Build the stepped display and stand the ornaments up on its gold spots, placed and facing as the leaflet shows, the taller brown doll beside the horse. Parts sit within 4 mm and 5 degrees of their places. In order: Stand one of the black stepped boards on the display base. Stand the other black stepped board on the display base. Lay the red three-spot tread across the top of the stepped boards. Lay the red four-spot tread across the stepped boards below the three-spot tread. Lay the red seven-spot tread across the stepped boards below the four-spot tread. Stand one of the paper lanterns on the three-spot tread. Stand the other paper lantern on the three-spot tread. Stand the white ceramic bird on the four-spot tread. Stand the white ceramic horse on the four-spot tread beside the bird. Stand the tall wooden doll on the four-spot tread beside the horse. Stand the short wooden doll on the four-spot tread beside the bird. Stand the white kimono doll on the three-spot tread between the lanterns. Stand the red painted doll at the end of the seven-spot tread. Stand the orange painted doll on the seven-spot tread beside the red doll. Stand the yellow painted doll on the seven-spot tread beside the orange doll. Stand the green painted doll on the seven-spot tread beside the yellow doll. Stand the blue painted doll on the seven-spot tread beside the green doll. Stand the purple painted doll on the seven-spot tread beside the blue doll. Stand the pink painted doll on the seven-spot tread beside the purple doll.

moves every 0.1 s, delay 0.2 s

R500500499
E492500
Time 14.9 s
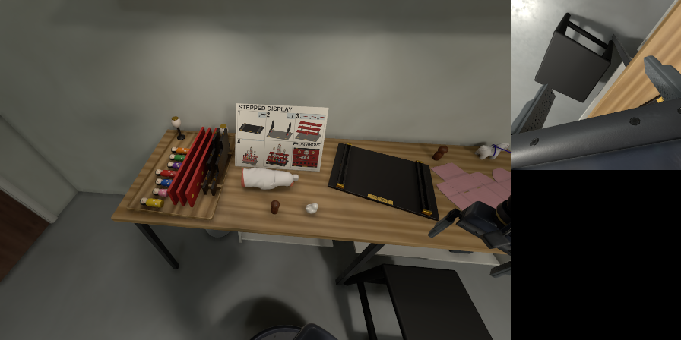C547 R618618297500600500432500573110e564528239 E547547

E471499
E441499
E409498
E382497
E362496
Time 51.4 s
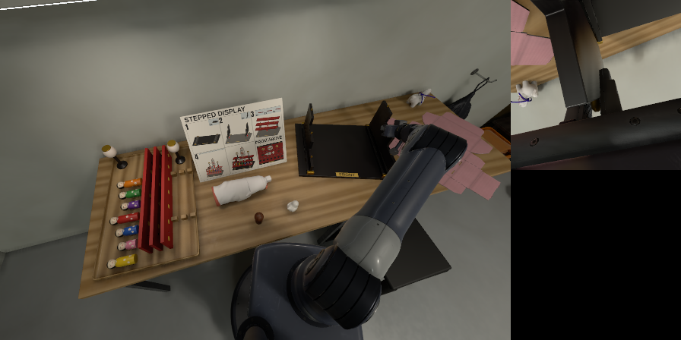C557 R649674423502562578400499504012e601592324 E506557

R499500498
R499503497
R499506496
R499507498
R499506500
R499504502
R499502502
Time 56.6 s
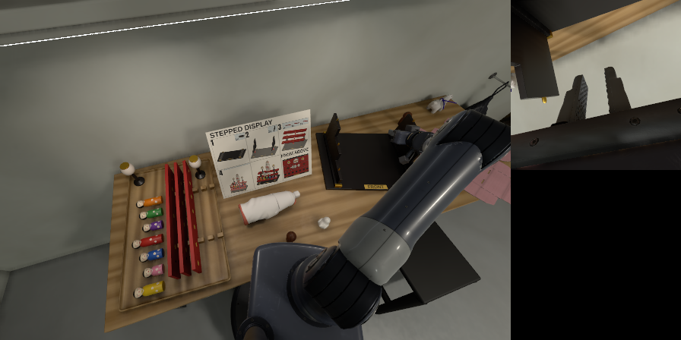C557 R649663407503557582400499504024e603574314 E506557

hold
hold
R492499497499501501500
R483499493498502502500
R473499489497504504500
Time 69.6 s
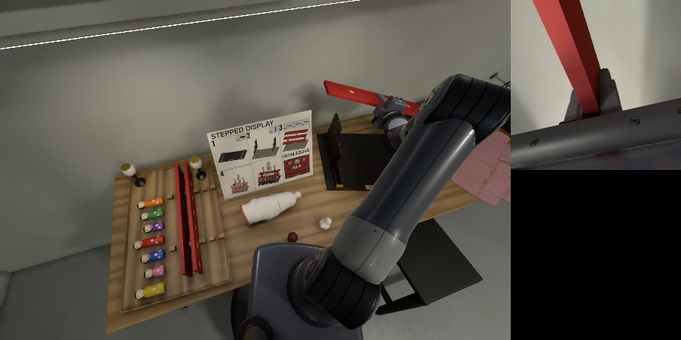C557 R622631421505513599481597488012e586560317 E506557

R520538509506498491500
R511536505504499495500
R504531502
R500523500
R499515499500500499500
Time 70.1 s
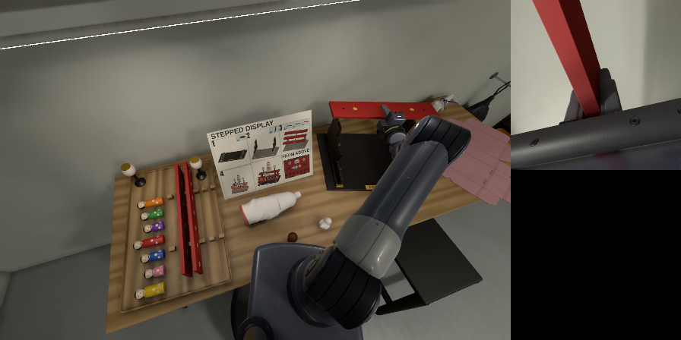C557 R635650428501500600499600500012e598588324 E506557

R498507499
R499501499500500500500
R499499500
hold
R499499499
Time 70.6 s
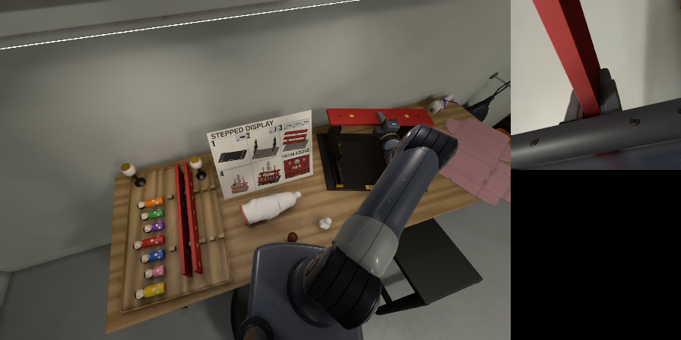C557 R635658428501500600499600500012e600594326 E506557

R499500497
R500503496501501500500
R500506497
R499507498
R499507499
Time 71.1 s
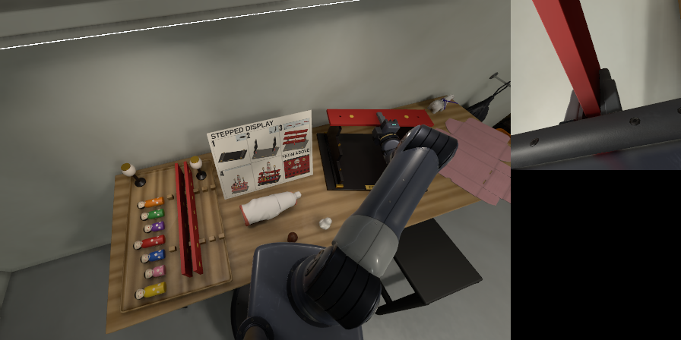C557 R636659427502500600499600500012e600596326 E506557

R500506499
R499502499
hold
hold
R500501499500500500512
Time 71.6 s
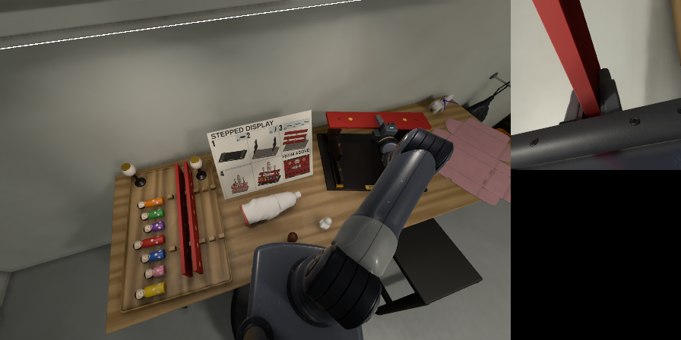C557 R636662427501499600499600501012e600598326 E506557

R500500499
R500498499
hold
hold
hold
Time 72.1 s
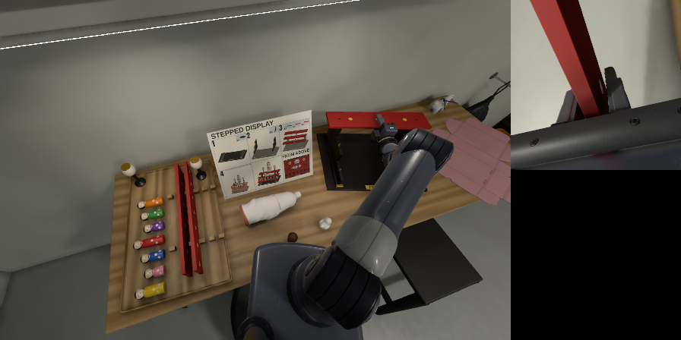C557 R636662427501500600499600500024e600598326 E506557

hold
hold
R499499499
R498498498
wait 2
R499499499
hold
R499499498
R499499492
R499499483
R499498473
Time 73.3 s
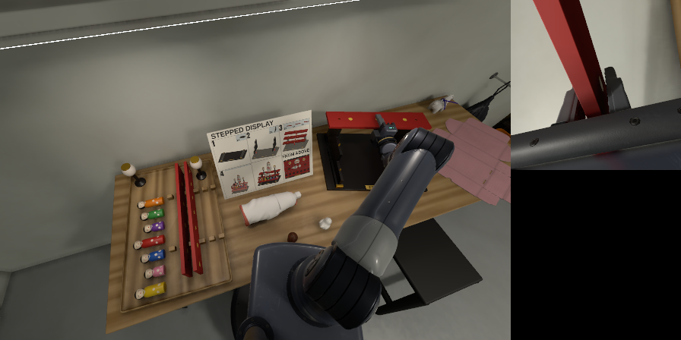C557 R635662427501500600499600500024e600597326 E506557

R499499465
R499499457
R497499451499500501500
R489499450497501504500
R480499453494502507500
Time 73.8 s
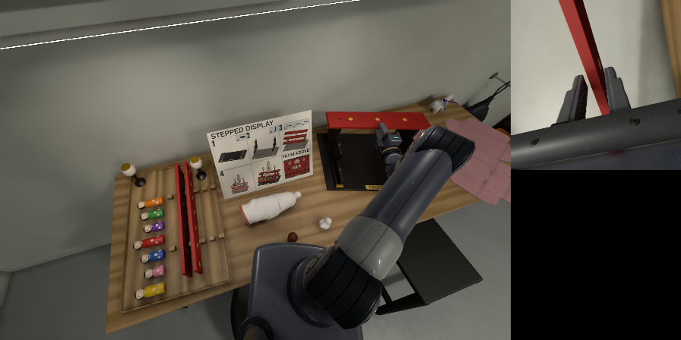C557 R635662408502500600499600500024e605587318 E506557

R471497458491503510500
R464496463489503512500
R458496467487502512500
R455495470487502512500
R453494473486502512500
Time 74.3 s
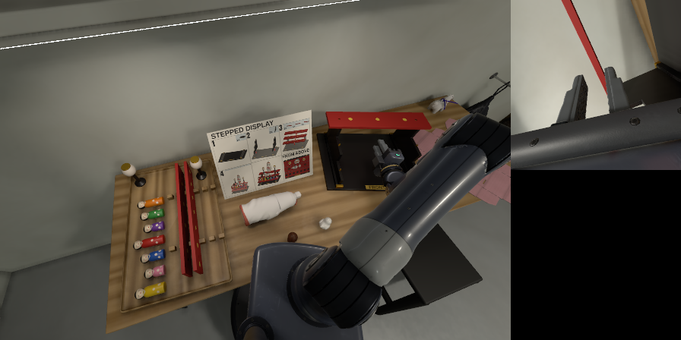C557 R623661387506513599484598488024e603572312 E506557

R451494476486502512500
R450494479486502511500
R449495480485501511500
R449494482485501511500
R447494483485502510500
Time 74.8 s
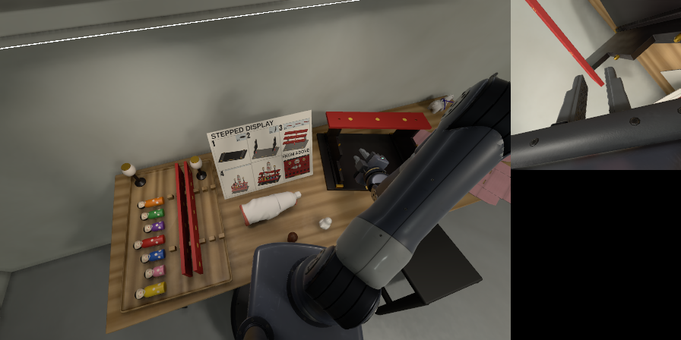C557 R598658373504539592463586465024e587552308 E506557

R447494484484503509500
R448494484484503509500
R450493485485504508500
R450493485485506508500
R449493485485507507500
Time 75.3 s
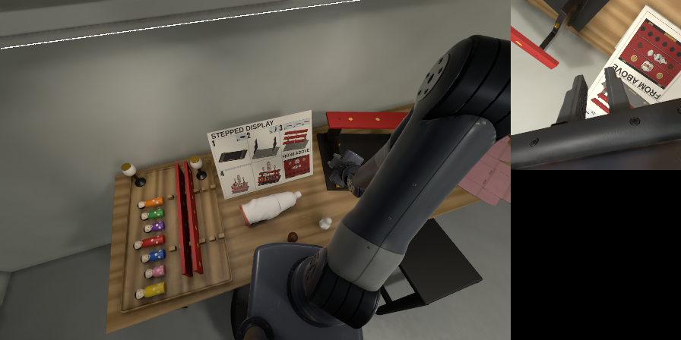C557 R570655363498564576447564445024e563535301 E506557

R450493484485507507500
R450494484485508506500
R451494485486509505500
R449494484486509504500
R448494483486509504500
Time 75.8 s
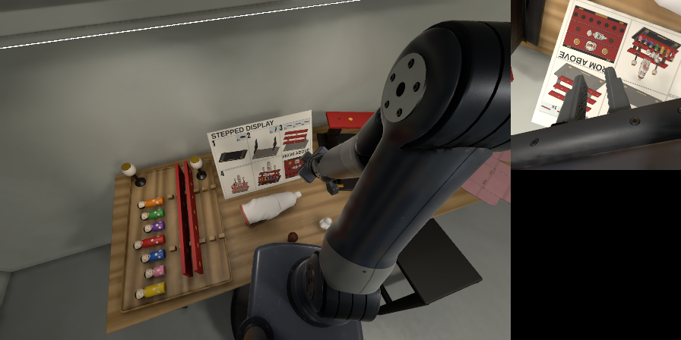C557 R542652355498583556432539439024e543526287 E506557

R448493484488509503500
R449492485489509502500
R450493486489509502500
R450494488490508502500
R450494489492508502500
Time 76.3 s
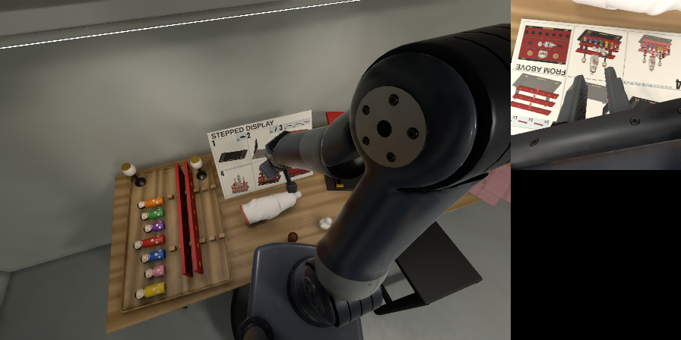C557 R512647345502594533418520446024e532525279 E506557

R449495489493508502500
R448496489493507502500
R450498490493506501500
R449500490494506501500
R448503490495506502500
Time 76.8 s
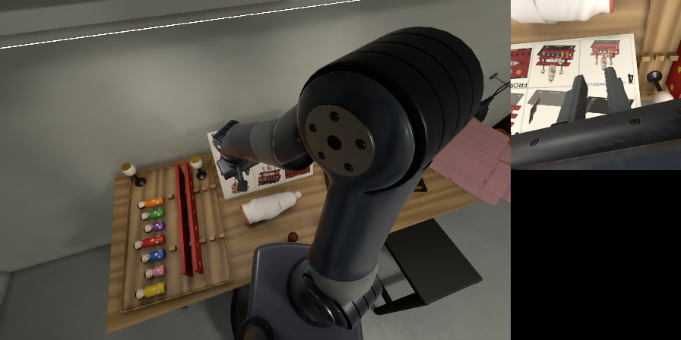C557 R484644338503598518411511456024e520528283 E506557

R450505489495506502500
R450507488495506502500
R451510487496505502500
R452514486496505502500
R453519485496505503500
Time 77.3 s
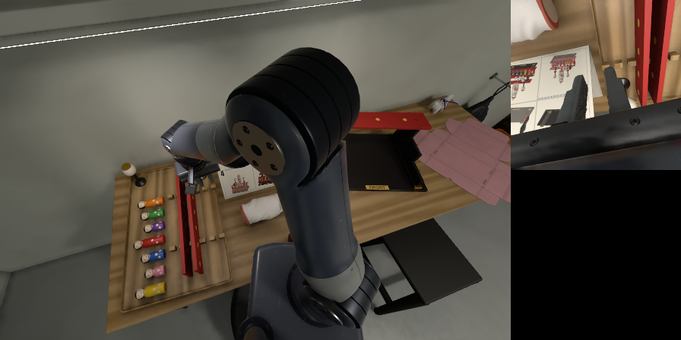C557 R455647331503600508406505466024e504535287 E506557

R457524486496504502500
R465530488497503502500
R472536490498503502500
R485535494
R495532498
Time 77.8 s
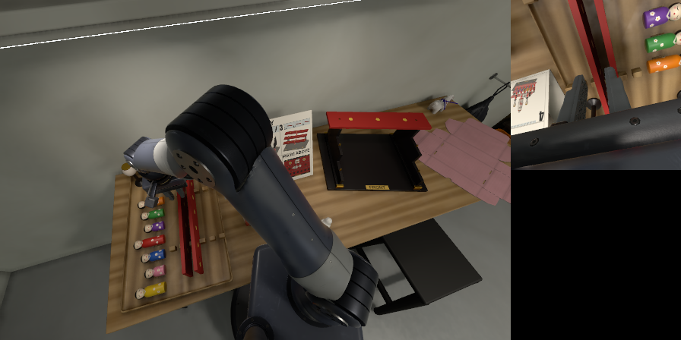C557 R434658324501600501404501473024e490545290 E506557

R500524499
R501515499
R501507500
hold
hold
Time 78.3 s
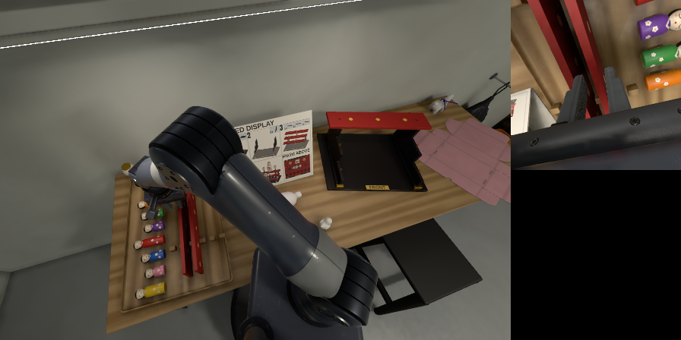C557 R429673322500600500403500475024e482554293 E506557

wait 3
R502500500
hold
hold
R501499500
hold
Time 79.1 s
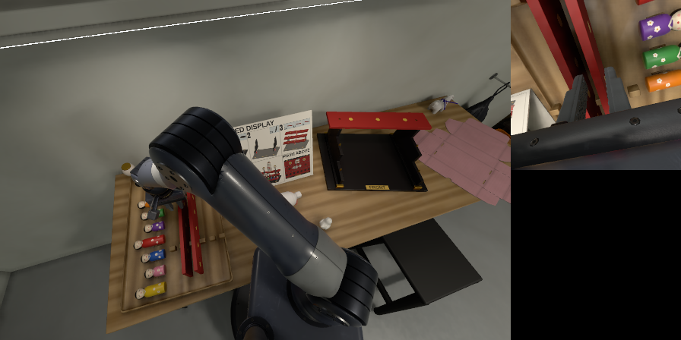C557 R430674323500600500403500475024e482555294 E506557

R501500500
R502506499499500500500
R502513499
R502520499
R502523499
R502526499
R501526500
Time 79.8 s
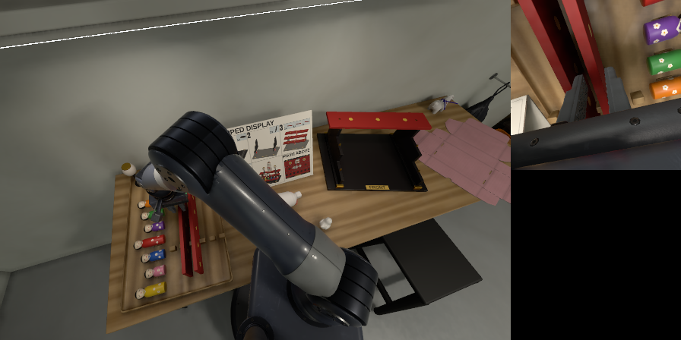C557 R430681322500600499403500475024e480558295 E506557

R500523500
R500519500
R501515499
R501511499
hold
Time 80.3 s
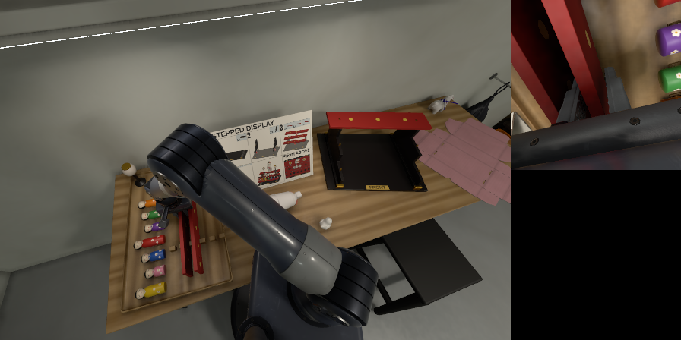C557 R430694322500600499403500475024e475566298 E506557

hold
R501499500500501500476
hold
hold
hold
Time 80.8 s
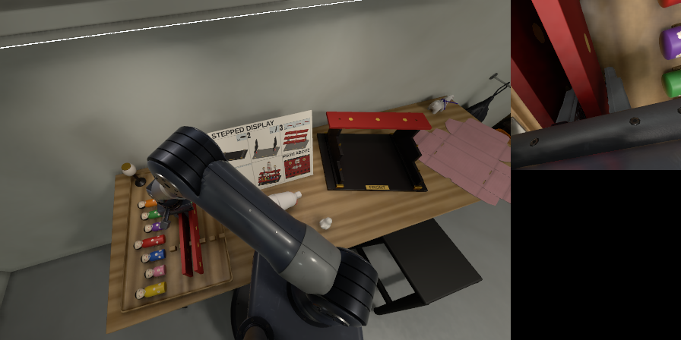C557 R430696322500600500403500475019e474568299 E506557

hold
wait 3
R501491500
R501482500
R501475500
R501470500
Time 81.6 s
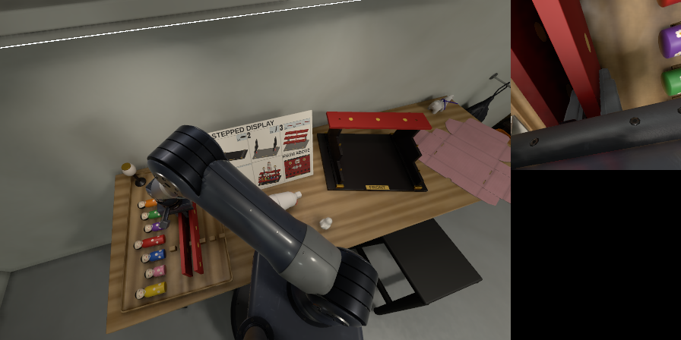C557 R430692322500600499403500475012e475566298 E506557

R501463500
R502456501
R507451502500499500500
R512448504501497500500
R518448506502496500500
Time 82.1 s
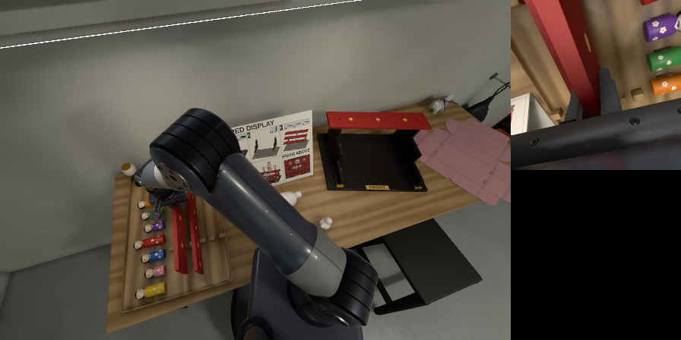C557 R432672323500600499403500475012e484553294 E506557

R523451508503496500500
R528455511504495500500
R534459514505493499500
R539465515505492498500
R542469516506492498500
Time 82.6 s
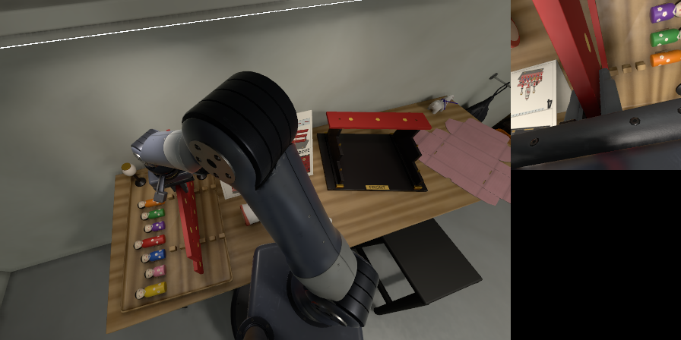C557 R445646328499600506406501465012e501537287 E506557

R545473517507492498500
R548477518507491497500
R549481518507491496500
R551484519508491496500
R552487518508491495500
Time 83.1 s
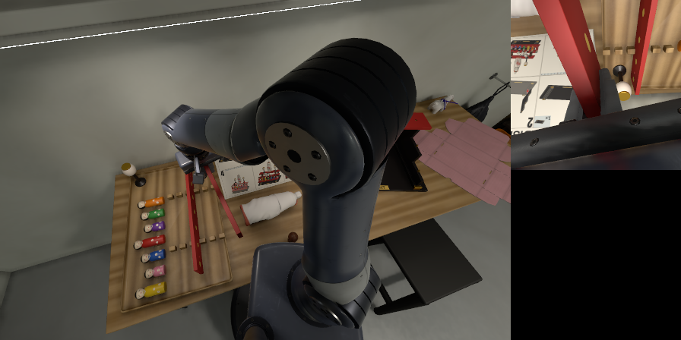C557 R469633338502598518414511451012e520527280 E506557

R552490517508491494500
R552491517509492494500
R554492517509493494500
R554493517509493494500
R554494518509494493500
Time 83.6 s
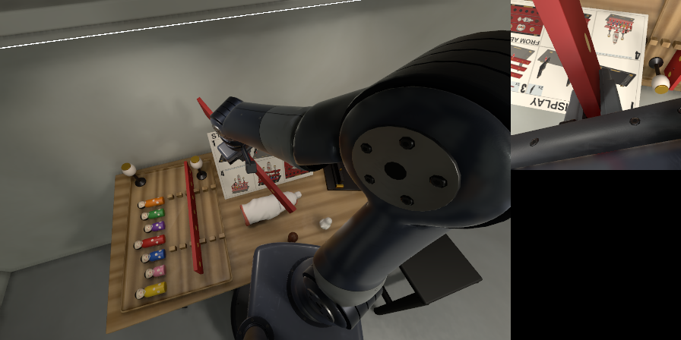C557 R497627348507594534425527440012e533523272 E506557

R553495518509495493500
R552495518510496493500
R553495519510497494500
R553495519510497494500
R553497520510497494500
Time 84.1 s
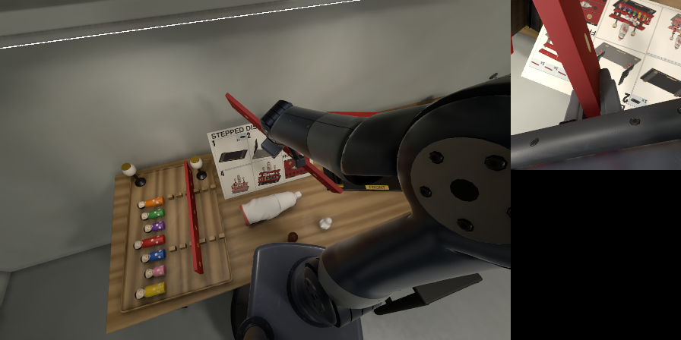C557 R526625358513585551435546440012e540522266 E506557

R553497521510497495500
R552499521510496496500
R552500521510495496500
R551501521510494496500
R551501521511493496500
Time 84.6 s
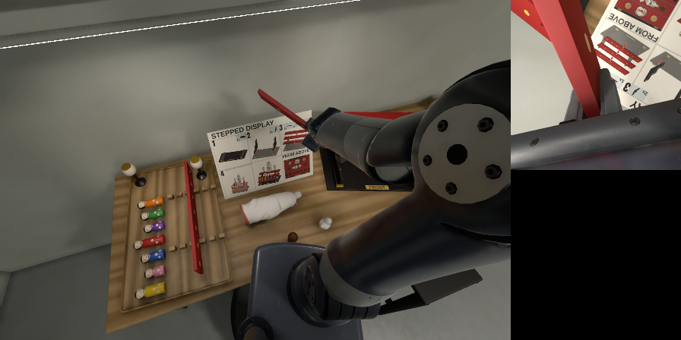C557 R554624370515573567444562445012e543522270 E506557

R551501520512492496500
R552500520514492496500
R552499520515493495500
R552499520515494493500
R553500521515495492500
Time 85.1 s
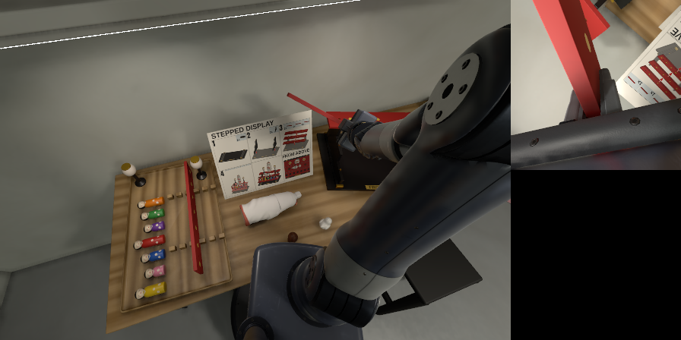C557 R578625380509556582456577453012e551525282 E506557

R551502520515495491500
R550506519515496491500
R550509519514497491500
R548514518513497490500
R545518517513497490500
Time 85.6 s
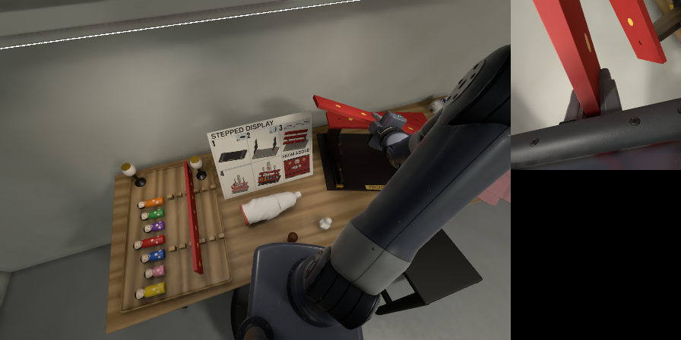C557 R606627391506530595475593473012e572537298 E506557

R543524515512497491500
R539530513511497492500
R533537511510497492500
R526542508508498493500
R515545504505499496500
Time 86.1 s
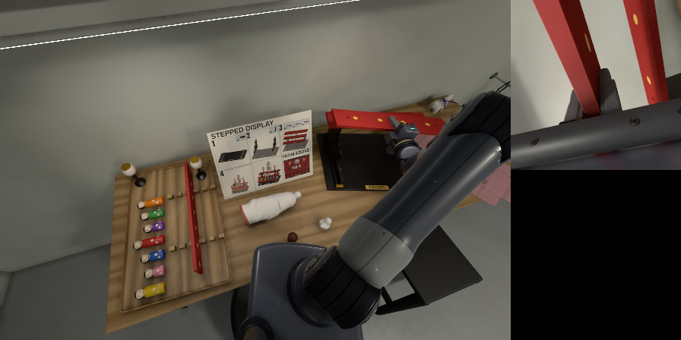C557 R630641400503507600493600493012e595561310 E506557

R505545501
R500541500501500500500
R499533499
R499524499
R499515499
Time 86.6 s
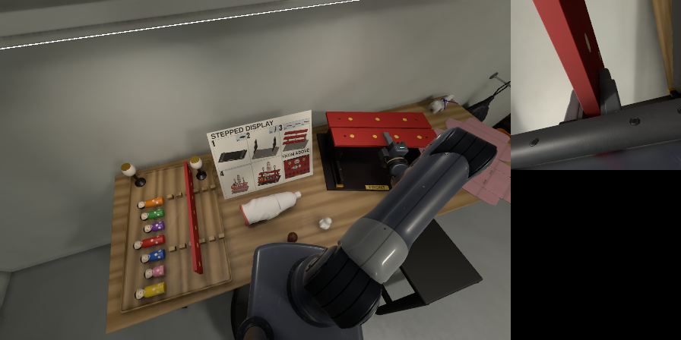C557 R636664402501500600499600500012e607587316 E506557

R499507499
hold
hold
hold
hold
R498498499
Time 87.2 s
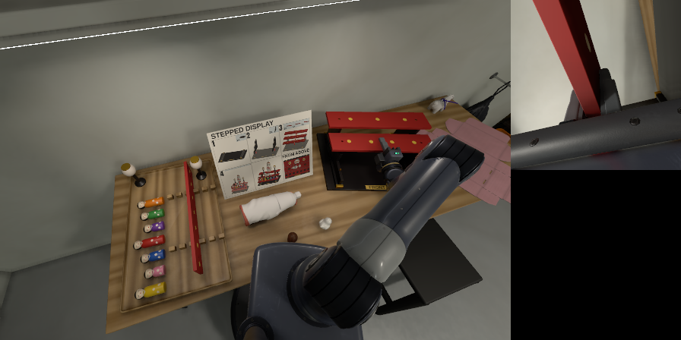C557 R636670401502500600498600500012e608594317 E506557

hold
R498498499
hold
hold
hold
R499501500500500499500
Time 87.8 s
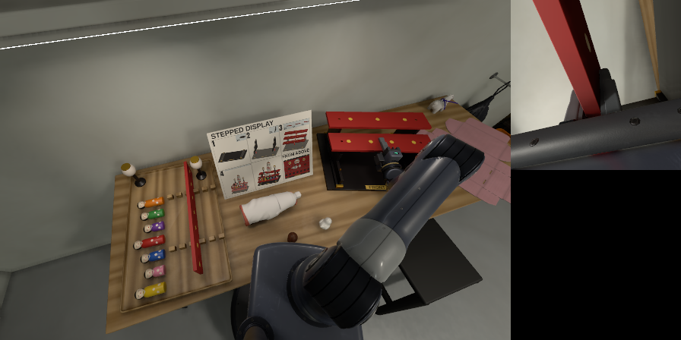C557 R635670401501500600498600500012e608594318 E506557

R499504501
R499506501
R500507500
R500507499
R499505499
R499502499
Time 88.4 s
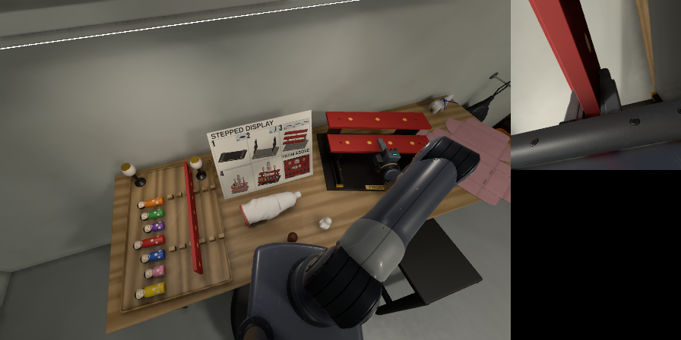C557 R635673402501500600499600500012e608596318 E506557

hold
hold
R499500499500500500512
R499499499
hold
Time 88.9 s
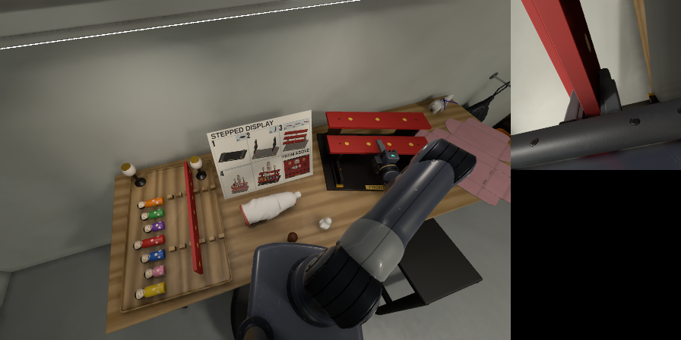C557 R635675402502499600499600501012e608598318 E506557

hold
hold
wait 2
R500499491
R499499482
R499499471
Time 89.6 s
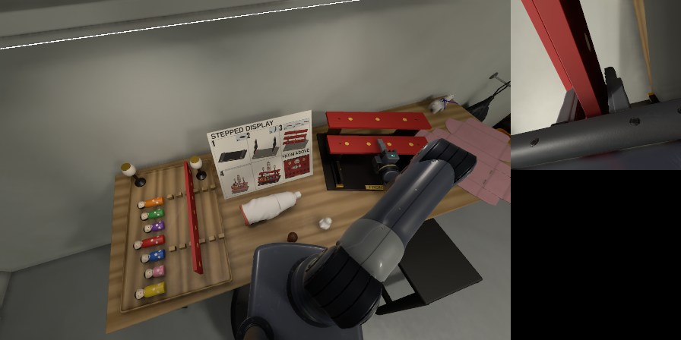C557 R635675402501500600499600500024e608598318 E506557

R499499463
R498499455
R495499451499501501500
R486497451495502504500
R475496453491503508500
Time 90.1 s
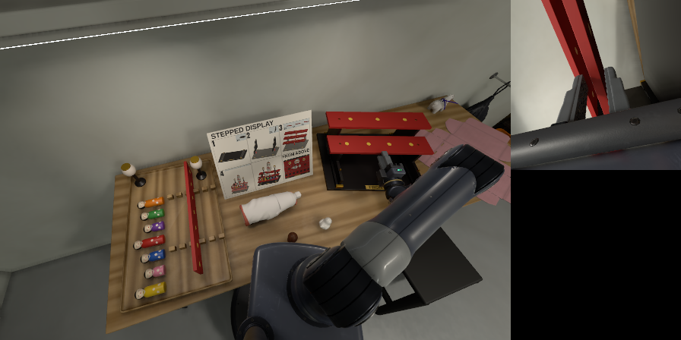C557 R634675380503501600499600499024e615593308 E506557

R465493459488503511500
R459492466487503512500
R454490471486502512500
R451489476485501512500
R450488481485501512500
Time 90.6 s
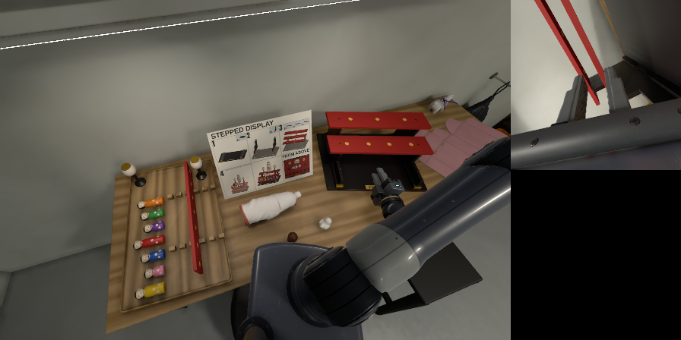C557 R618672360507521598481596481024e614577301 E506557

R448488484485501512500
R446488487484501511500
R445488489484501510500
R445489490484501510500
R445490491484501510500
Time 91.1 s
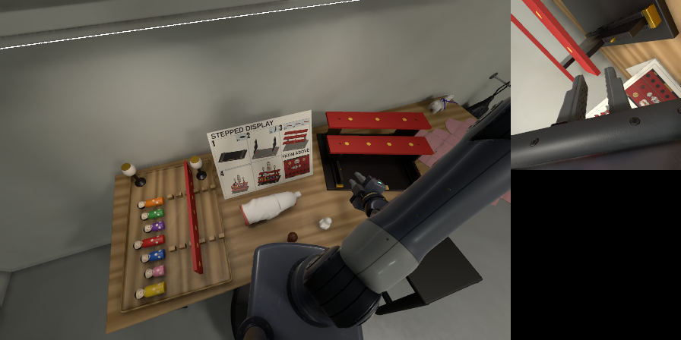C557 R588665350501551586460579454024e591551302 E506557

R446490492484502509500
R446490491484504508500
R446490491484505508500
R446490491484506508500
R448491491485508507500
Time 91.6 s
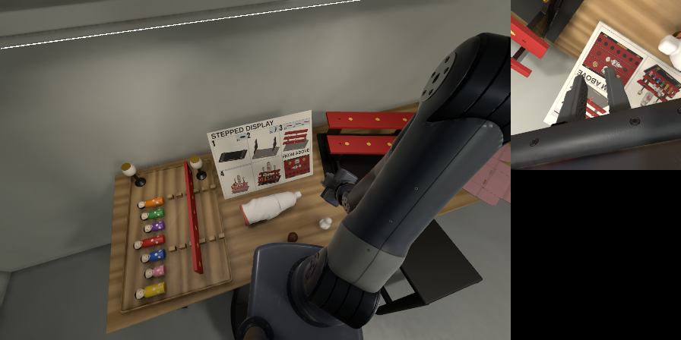C557 R561660345496572569446556438024e565535300 E506557

R447491491485508507500
R447491490486509507500
R447490490486510506500
R447491490486510504500
R447491490487509503500
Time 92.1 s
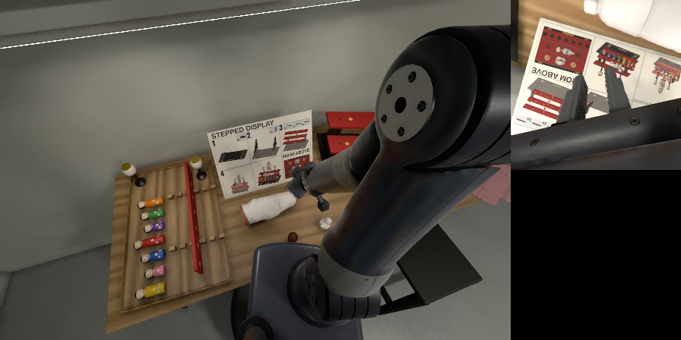C557 R532654340494588547430530436024e541525282 E506557

R446490491488509502500
R446490492489510502500
R446491494490510501500
R446492495491509501500
R446495496492508501500
